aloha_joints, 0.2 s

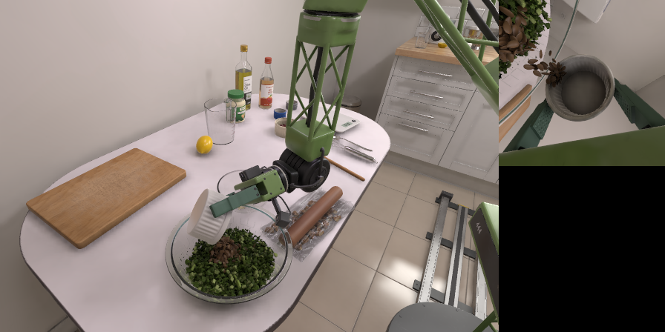R joints -9 44 136 131 87 -137, 742 291 175, 53 85 -5, -61 41 68, 91. Torso joints 554. Base. Camera 530 617 545, 31 -76 -57, -92 -40 3
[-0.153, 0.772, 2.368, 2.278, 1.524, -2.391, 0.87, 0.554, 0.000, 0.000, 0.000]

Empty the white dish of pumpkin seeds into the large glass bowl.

[-0.148, 0.779, 2.362, 2.233, 1.543, -2.490, 0.78, 0.555, 0.000, 0.000, 0.000]
